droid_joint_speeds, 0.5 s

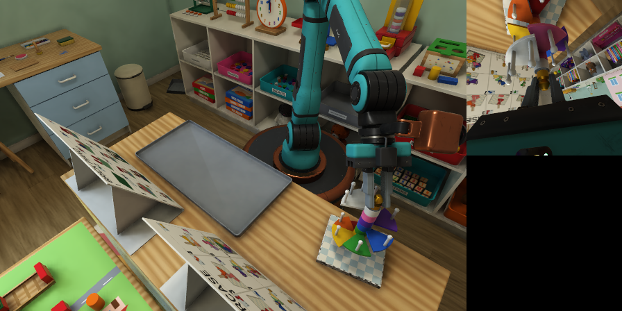R joints 0 -11 115 -1 35 1, 679 -7 212, 65 -1 -76, 2 100 0, 21. Camera 1014 -282 688, -72 -3 -69, 1 100 -6

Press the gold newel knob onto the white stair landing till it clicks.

[0.00, 0.01, 0.00, 0.00, -0.01, 0.00, 1.00]
